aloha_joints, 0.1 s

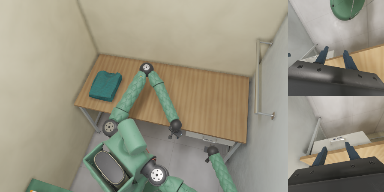R joints 102 80 -119 136 65 -55 32, 575 -350 901, 36 20 -91, -50 87 0, 59. L joints 106 18 -105 133 94 -72 111, 439 -81 992, 0 0 -100, 3 100 0, 48. Torso joints 667. Base. Camera -104 -502 2698, 31 44 -84, 72 -69 -10
[1.853, 0.319, -1.839, 2.330, 1.636, -1.257, 1.933, 0.44, 1.773, 1.399, -2.085, 2.367, 1.129, -0.958, 0.563, 0.53, 0.667, 0.000, 0.000, 0.000]

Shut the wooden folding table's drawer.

done
